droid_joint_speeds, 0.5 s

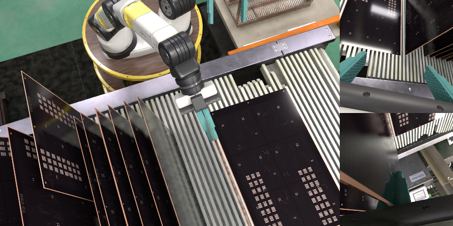R joints -27 34 -11 40 -8 62 22, 800 23 1393, 72 14 -68, 1 98 20, 2. L joints 20 -37 -7 123 25 58 139, 381 245 1299, 70 -23 -68, -13 -97 19, 110. Camera 1134 -168 2393, -40 9 -91, 31 95 -4

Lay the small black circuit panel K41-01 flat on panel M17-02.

[-0.27, 0.12, 0.00, 0.01, 0.03, -0.19, 0.53, 1.00, 0.00, 0.00, 0.00, 0.00, 0.00, 0.00, 0.00, 0.00]
